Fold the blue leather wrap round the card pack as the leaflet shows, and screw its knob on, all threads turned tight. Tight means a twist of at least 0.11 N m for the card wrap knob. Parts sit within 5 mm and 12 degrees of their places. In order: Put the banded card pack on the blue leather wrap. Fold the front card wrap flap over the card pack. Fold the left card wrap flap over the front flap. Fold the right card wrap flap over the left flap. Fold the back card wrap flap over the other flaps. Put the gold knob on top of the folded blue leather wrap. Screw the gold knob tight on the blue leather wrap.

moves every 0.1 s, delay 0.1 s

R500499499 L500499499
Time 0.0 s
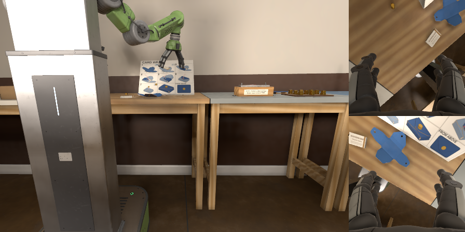C512 R497477524486597522586500550126t518426647i518574647m482574647r482426647e458446458 L373477546527596502572481433126t518574647i518426647m482426647r482574647e355447474

R500500499
R501502498500498498500
R504504497499496496500 L499500499
R507506496497493493500
R509508494496490490500
R513511493495487487500
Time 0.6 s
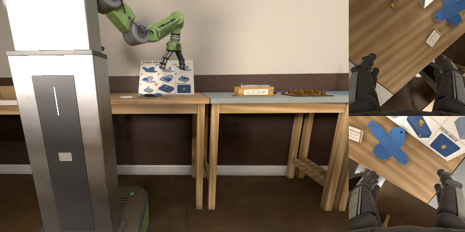C512 R499479523491598519583497555126t518426647i518574647m482574647r482426647e458446458 L373477546527596501572481433126t518574647i518426647m482426647r482574647e355447474

R516512492494484485500e498506499
R519511491492481483500e498509499 Le500499501
R522511489489478481500e497508498 Le500498500
R525509489487474479500
R527505490484471477500
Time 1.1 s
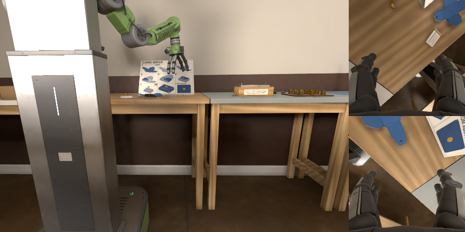C512 R509485519515599506559486580126t518426647i518574647m482574647r482426647e456449457 L373477546527596502572481433126t518574647i518426647m482426647r482574647e355447474

R529500491480468475500
R530495492476466474500
R530489495472463473500
R528481500467462471500
R524473506462461470500
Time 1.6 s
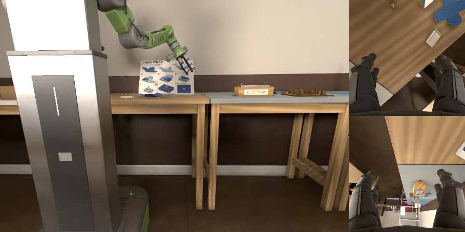C512 R526484514557582491499512599126t518426647i518574647m482574647r482426647e454451454 L373477546527596502572481433126t518574647i518426647m482426647r482574647e355447474

R518465513457461468500
R510458521452461466500
R499454529448463463500
R501498499499499499500
hold
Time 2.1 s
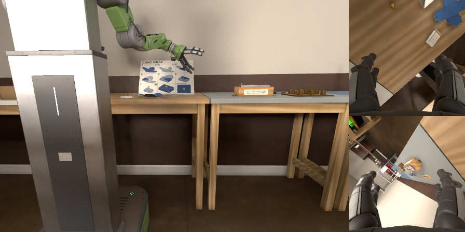C512 R535472517586550492470563572126t518426647i518574647m482574647r482426647e453451451 L373477546527596502572481433126t518574647i518426647m482426647r482574647e355447474

hold
hold
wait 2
R500499499499500499500
R502495500497498496500
R504490503495495493500
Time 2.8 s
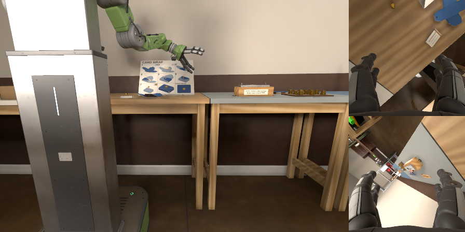C512 R535472518587549492470565570126t518426647i518574647m482574647r482426647e453451451 L373477546527596502572481433126t518574647i518426647m482426647r482574647e355447474

R505485505492493489500
R505480508489491485500e500505499
R499500499501500501500
R498508494
hold
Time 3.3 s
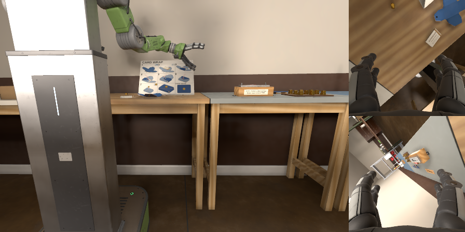C512 R537467520592538495473574562126t518426647i518574647m482574647r482426647e453452451 L373477546527596501572481433126t518574647i518426647m482426647r482574647e355447474

hold
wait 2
R499499500
R497500502499499500500
R494500505498497500500
R490501509498496500500
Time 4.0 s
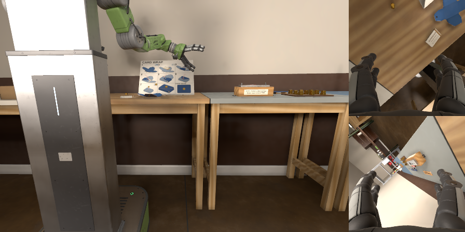C512 R536468520591541495471572563126t518426647i518574647m482574647r482426647e453452451 L373477546527596502572481433126t518574647i518426647m482426647r482574647e355447474

R485502513498494500500
R481502517497492501500
R500499499500500500500
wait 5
R500499499
R501495501500499498500
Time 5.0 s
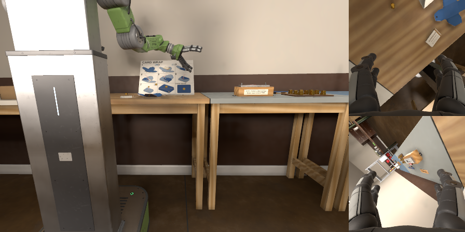C512 R533468523591541498468573561126t518426647i518574647m482574647r482426647e453452452 L373477546527596502572481433126t518574647i518426647m482426647r482574647e355447474

R504488505501497495500
R506480509501496492500
R508471513501494488500
R508463517501492485500
R506456520501490482500
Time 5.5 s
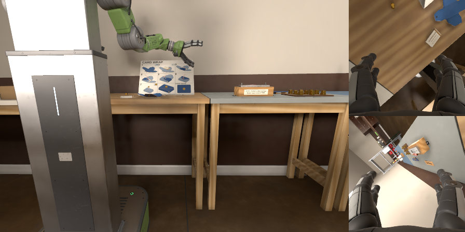C512 R536458528596528505475577559126t518426647i518574647m482574647r482426647e453452452 L373477546527596502572481433126t518574647i518426647m482426647r482574647e355447474

R503448523500489479500
R499441526499488476500
R494436528499486474500
R486434530498484472500
R477433532497483470500
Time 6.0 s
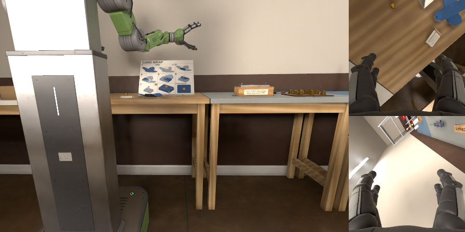C512 R537427543596488527496584554126t518426647i518574647m482574647r482426647e454454455 L373477546527596502572481433126t518574647i518426647m482426647r482574647e355447474

R468434533495483468500
R460438533493483467500
R453445534491483467500
R447454533488483467500
R444466532485484467500
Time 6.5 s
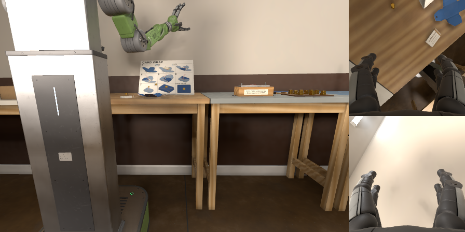C512 R516393563563447556530584545126t518426647i518574647m482574647r482426647e455455458 L373477546527596502572481433126t518574647i518426647m482426647r482574647e355447474

R444478530484486468500
R446489528482488469500
R451500526479489470500e502499506
R458511522478492472500e503501506
R467519519477495474500e503503508
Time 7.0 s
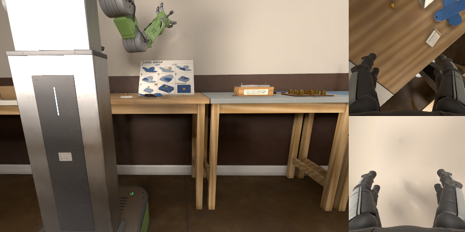C512 R490386579521447582563572530126t518426647i518574647m482574647r482426647e456454462 L373477546527596502572481433126t518574647i518426647m482426647r482574647e355447474

R476525516476497476500
R485529512476499478500
R493531507477501480500
R501530502478503482500
R507528499480504485500
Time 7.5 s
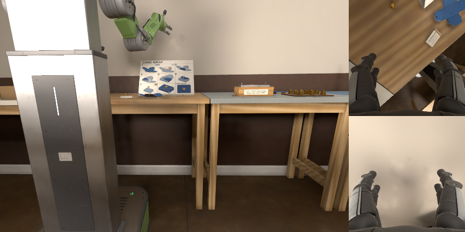C512 R478403588503487599589545503126t518426647i518574647m482574647r482426647e457452463 L373477546527596502572481433126t518574647i518426647m482426647r482574647e355447474

R511526496481505487500
R513523494483506489500
R513519493486506491500
R512515493488505492500
R511512493490505494500
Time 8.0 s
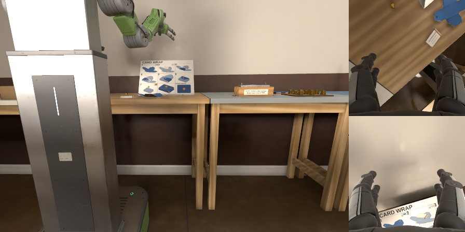C512 R484415586512514598595526485126t518426647i518574647m482574647r482426647e457449463 L373477546527596502572481433126t518574647i518426647m482426647r482574647e355447474

R509508494493504496500
R506505495495503497500
hold
hold
hold
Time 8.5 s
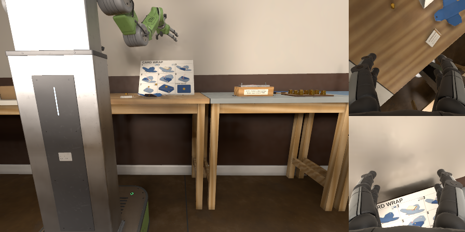C512 R488420584520525595596516476126t518426647i518574647m482574647r482426647e457447463 L373477546527596502572481433126t518574647i518426647m482426647r482574647e355447474

hold
hold
R499498498
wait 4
L499500499501501500500
R500499498 L498502499502504501500
L497503500503506502500
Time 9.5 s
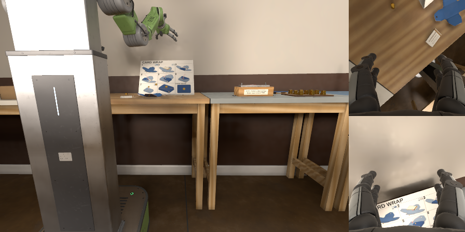C512 R488420584520525595596516476126t518426647i518574647m482574647r482426647e457447463 L373477546527596502571481432126t518574647i518426647m482426647r482574647e355447474

L497504501504509504500
L496506501506511504500
L495507501507514505500
L494508503508516506500
L494508504510519507500e501505493
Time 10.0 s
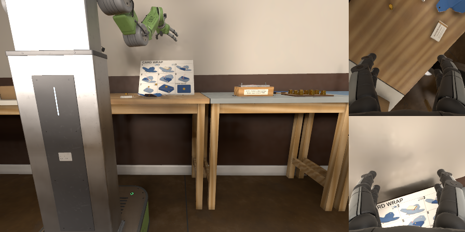C512 R488420583520525595596516476126t518426647i518574647m482574647r482426647e456447463 L371480547522597506559492419126t518574647i518426647m482426647r482574647e355450472

L493508506511521508500e501505491
L494508507513523509500
L495508509514525510500
L496505512515526511500
L497504514517528512500
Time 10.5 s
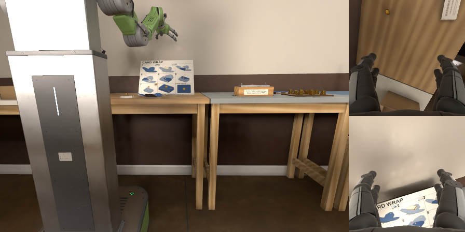C512 R488420583520525595596516476126t518426647i518574647m482574647r482426647e457447463 L368485551512597520521518404126t518574647i518426647m482426647r482574647e355454468

L500501515518529513500
L502498515520530515500
L504494516521530516500
L507490517523529516500
L508486518524527517500
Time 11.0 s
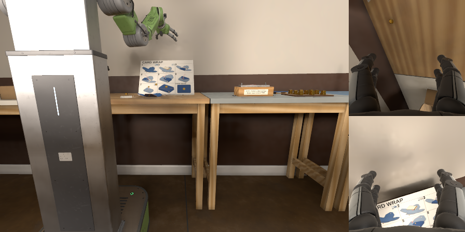C512 R488420583520525595596516476126t518426647i518574647m482574647r482426647e457447463 L368484561507587548462547420126t518574647i518426647m482426647r482574647e355459460

L509483518525525518500
L508480518526521518500
L506479518527516517500
L504479518526510515500
L503480519525506513500
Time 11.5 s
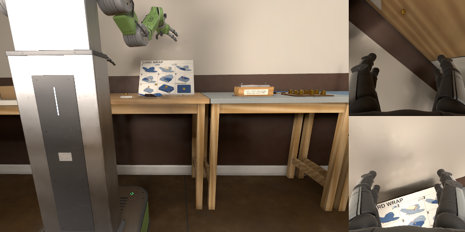C512 R488420583520525595596516476126t518426647i518574647m482574647r482426647e457447463 L373475572510560579421553470126t518574647i518426647m482426647r482574647e354463451

L502482519525503510500
L503485519524501506500e499504495
L507488518523501503500e499502499
L512492515523503501500e500503502
L518494511522506500500e500504504
